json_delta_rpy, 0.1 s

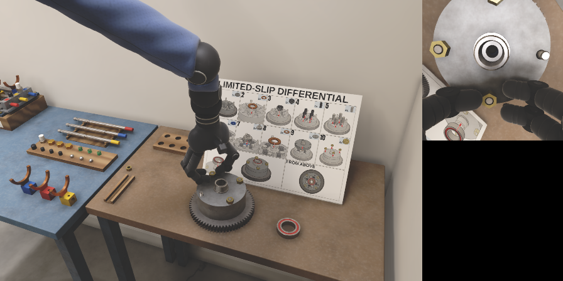R 614 -724 879, 1 0 -100, -17 98 -1, 21, tips 0 -23 159, 15 20 160, -15 20 160. Base. Camera -131 -587 1524, 81 -15 -57, -22 -97 -6

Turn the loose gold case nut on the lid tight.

{"arm": {"position": {"x": 9.8, "y": -4.2, "z": 0.1}, "grip": 0.12}}
